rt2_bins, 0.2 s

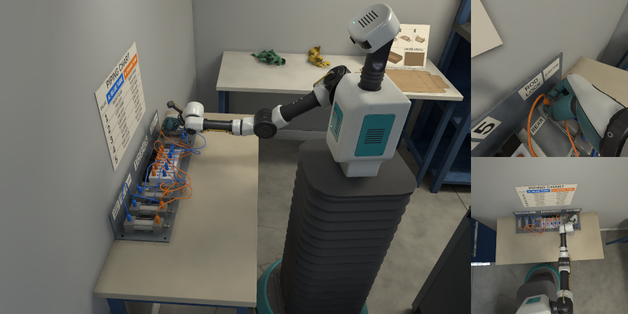R 704 -422 927, 60 22 -77, 28 -96 -5, 0, tips 15 37 124, 16 59 126, 7 45 63, -10 43 56, -22 42 50. Base. Camera 467 962 1864, -6 -79 -61, -100 6 2

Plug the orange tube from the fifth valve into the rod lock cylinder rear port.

0 129 126 136 127 126 128 255 127 123 132 127 132 132 128 128 129 128 128 129 128 128 128 128 128 128
